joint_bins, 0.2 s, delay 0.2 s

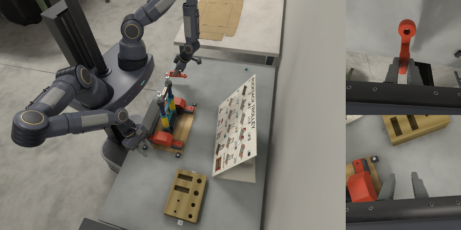R joints 52 54 46 135 47 -51 -85, 410 -229 152, 48 0 -88, 0 -100 0, 31. L joints 36 48 -2 121 -39 34 26, 206 316 82, -45 -18 -88, 38 -93 -1, 16. Torso joints 586. Base. Camera 855 -544 1095, -39 46 -80, 84 54 -10

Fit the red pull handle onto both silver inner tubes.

128 128 128 128 128 128 128 72 121 100 139 139 155 137 145 0 128 128 128 128
